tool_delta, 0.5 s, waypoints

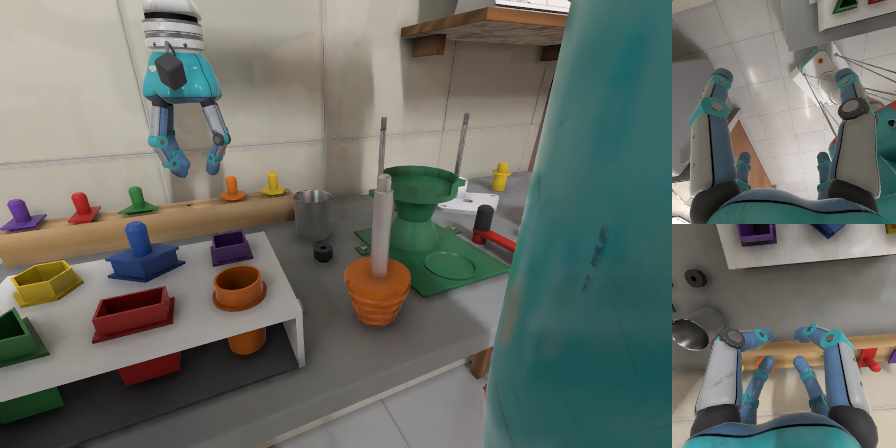R -182 100 399, -2 100 0, -90 -1 44, 36, tips 0 -25 123, 25 0 123, 0 25 123, -25 0 123. L -342 -88 -31, 0 100 0, 56 0 83, 126, tips 0 73 123, 73 0 123, 0 -73 123, -73 0 123. Base. Head -56 25. Camera 241, 0 43 90, 100 0 0

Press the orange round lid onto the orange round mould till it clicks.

R399545521501500501499t500500500i501500500m500500500r499500500 L500500500 B500500500
